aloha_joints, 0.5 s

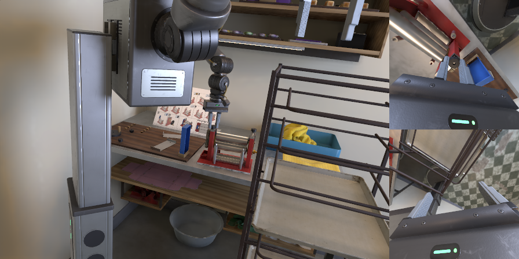R joints 8 139 21 125 -76 56 138, 300 -414 1451, 0 0 -100, 0 -100 0, 110. L joints 95 30 -124 107 -58 -5 -120, 481 243 1015, 0 0 -100, -97 24 0, 24. Torso joints 928. Base. Camera -226 -862 1423, 46 83 -32, 89 -45 10
[1.655, 0.528, -2.166, 1.861, -1.018, -0.085, -2.092, 0.22, 0.148, 2.434, 0.363, 2.184, -1.332, 0.970, 2.412, 1.00, 0.928, 0.000, 0.000, 0.000]

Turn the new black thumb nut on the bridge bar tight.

[1.684, 0.516, -2.205, 1.872, -0.985, -0.071, -2.757, 0.00, 0.151, 2.441, 0.356, 2.176, -1.333, 0.976, 2.402, 1.00, 0.924, 0.000, 0.000, 0.000]
